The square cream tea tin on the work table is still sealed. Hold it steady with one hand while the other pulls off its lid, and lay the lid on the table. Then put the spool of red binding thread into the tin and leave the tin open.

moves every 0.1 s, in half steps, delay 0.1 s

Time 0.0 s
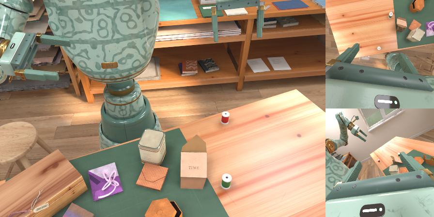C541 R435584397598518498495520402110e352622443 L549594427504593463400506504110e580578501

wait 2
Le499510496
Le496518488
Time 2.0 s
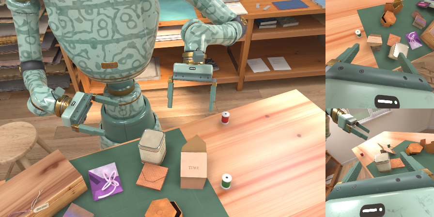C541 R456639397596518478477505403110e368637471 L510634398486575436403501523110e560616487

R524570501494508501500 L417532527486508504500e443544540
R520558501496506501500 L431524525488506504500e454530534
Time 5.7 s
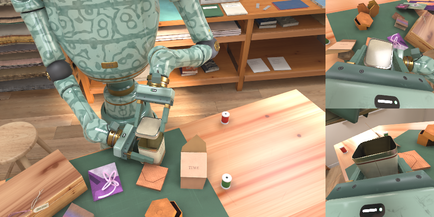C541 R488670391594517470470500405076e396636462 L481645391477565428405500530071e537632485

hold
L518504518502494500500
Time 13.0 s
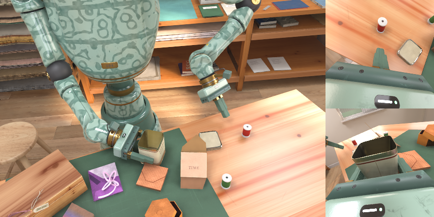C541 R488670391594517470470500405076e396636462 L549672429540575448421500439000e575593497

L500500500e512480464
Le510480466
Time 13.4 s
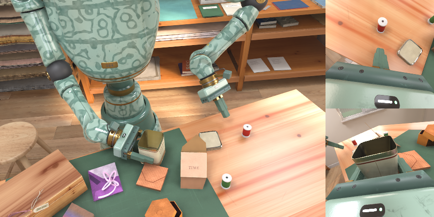C541 R488670391594517470470500405076e396635462 L549672429540576448420500439000e577589489

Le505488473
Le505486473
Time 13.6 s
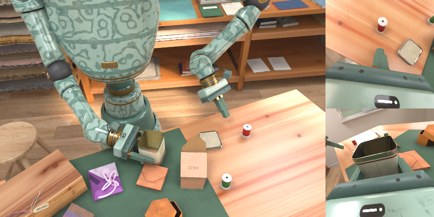C541 R488670391594517470470500405076e396636462 L549672429540576448420500439000e578587486

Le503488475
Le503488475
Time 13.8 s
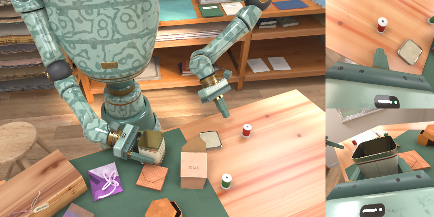C541 R488670391594517470470500405076e396636462 L550672429540576448420501440000e578586483

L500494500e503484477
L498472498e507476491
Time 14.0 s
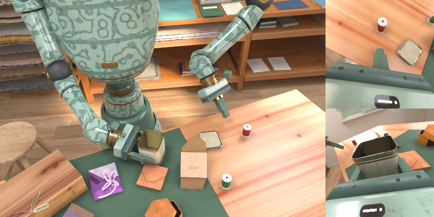C541 R488670391594517470470500405076e396636462 L550672429540576448420501440000e579584481

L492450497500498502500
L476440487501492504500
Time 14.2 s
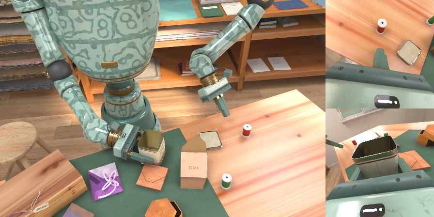C541 R488670391594517470470500405076e396636462 L549670429540576448420501440000e579582479

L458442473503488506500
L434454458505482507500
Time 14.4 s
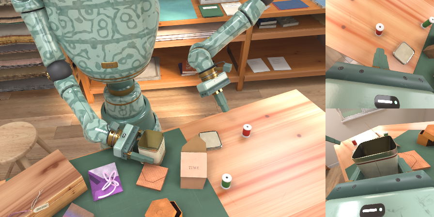C541 R488670391594517470470500405076e396636462 L547663428540576449422500438000e580580479

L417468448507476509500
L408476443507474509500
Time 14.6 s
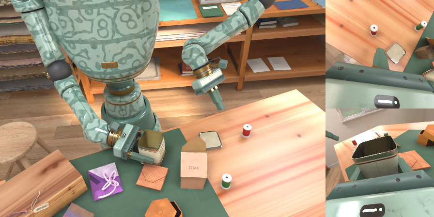C541 R488670391594517470470500405076e396636462 L541658424541578453426499433000e578583475

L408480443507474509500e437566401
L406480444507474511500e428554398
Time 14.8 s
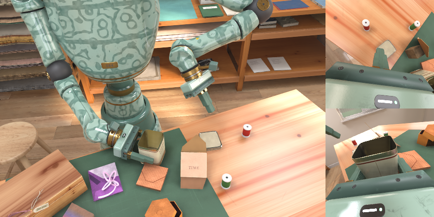C541 R488670391594517470470500405076e396636462 L531655418542581459433498426000e573591465

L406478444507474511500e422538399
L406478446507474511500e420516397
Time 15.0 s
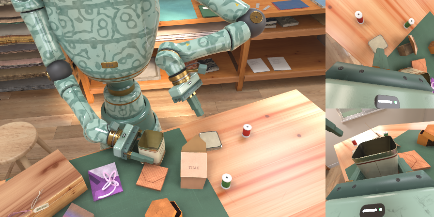C541 R488670391594517470470500405076e396636462 L521653412543584466440498420000e565597454

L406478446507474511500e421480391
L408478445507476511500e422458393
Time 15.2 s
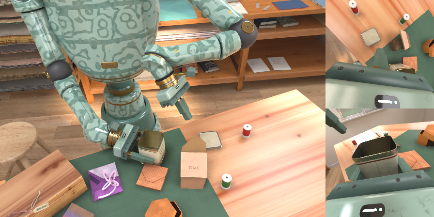C541 R488670391594517470470500405076e396636462 L511651406543586472448498414000e556599444

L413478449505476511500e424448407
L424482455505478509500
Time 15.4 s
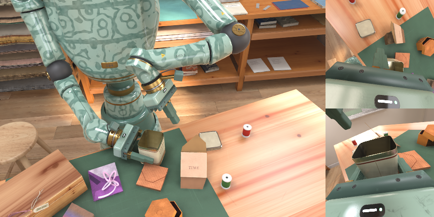C541 R488670391594517470470500405076e396636462 L501648400542588479456499410000e547595432

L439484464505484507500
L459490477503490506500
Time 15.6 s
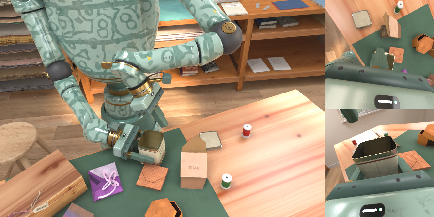C541 R488670391594517470470500405076e396636462 L492646395541590484464500407000e539590424

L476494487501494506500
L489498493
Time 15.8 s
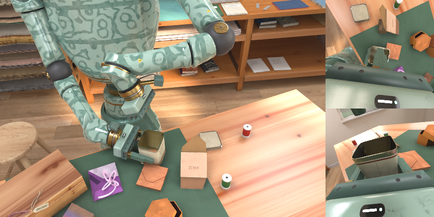C541 R488670391594517470470500405076e396636462 L487645392540591487468500405000e534589421

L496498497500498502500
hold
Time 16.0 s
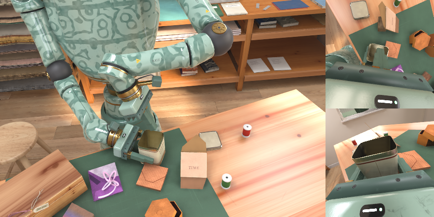C541 R488670391594517470470500405076e396636462 L486645392539591488469500405000e533589420

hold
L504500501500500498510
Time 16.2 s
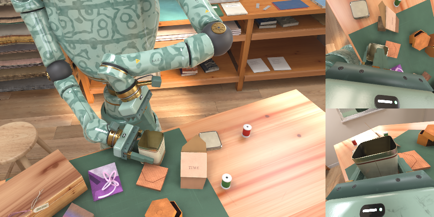C541 R488670391594517470470500405076e396636462 L485645391538592488470500405000e533589420

L521492507499502496509
L544484514497502494514
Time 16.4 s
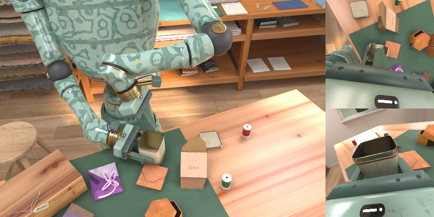C541 R488670391594517470470500405076e396636462 L486645392539591488470500405006e533589420

L570478523497502492500
L587478531497502490514
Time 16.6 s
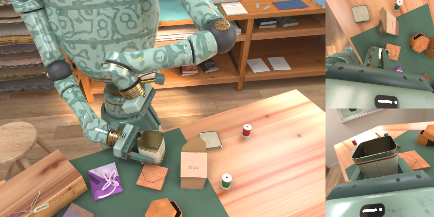C541 R488670391594517470470500405076e396636462 L490643393541590487469500405019e537587421

L595482534496502488500e574484545
L597490536496502488513
